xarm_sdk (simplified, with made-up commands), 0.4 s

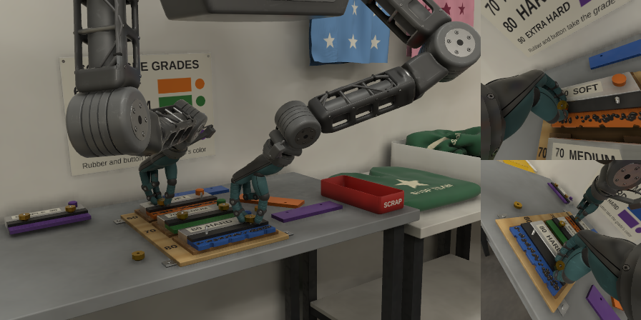R 50 -17 901, -1 0 -100, 93 38 -1, 20, tips 15 29 125, 24 64 126, 6 65 126, -10 40 66. L 288 68 901, 0 -1 -100, -95 -33 1, 17, tips 14 -31 124, 24 -64 126, 6 -62 125, -10 -42 56. Base. Camera -773 578 1236, 80 -56 -21, -58 -82 -3
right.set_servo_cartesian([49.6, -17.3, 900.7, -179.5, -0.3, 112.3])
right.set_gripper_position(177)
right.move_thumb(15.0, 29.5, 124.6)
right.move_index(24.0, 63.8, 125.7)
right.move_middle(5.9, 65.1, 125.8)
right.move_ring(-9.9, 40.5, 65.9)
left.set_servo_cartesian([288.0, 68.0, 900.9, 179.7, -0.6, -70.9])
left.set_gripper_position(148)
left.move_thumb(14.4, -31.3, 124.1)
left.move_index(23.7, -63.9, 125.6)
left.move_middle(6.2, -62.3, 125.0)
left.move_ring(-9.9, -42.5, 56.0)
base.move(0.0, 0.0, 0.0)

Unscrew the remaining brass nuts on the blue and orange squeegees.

right.set_servo_cartesian([51.0, -18.1, 901.3, -179.8, 0.0, 115.7])
right.set_gripper_position(24)
right.move_thumb(15.9, 38.2, 122.1)
right.move_index(23.0, 59.7, 124.8)
right.move_middle(5.9, 60.1, 123.9)
right.move_ring(-9.9, 40.5, 62.9)
left.set_servo_cartesian([289.4, 66.9, 901.6, 180.0, -0.3, -74.4])
left.set_gripper_position(175)
left.move_thumb(14.4, -28.9, 124.3)
left.move_index(23.7, -66.0, 125.7)
left.move_middle(6.3, -64.5, 125.1)
left.move_ring(-9.9, -42.5, 55.9)
base.move(-0.1, 0.0, 0.0)
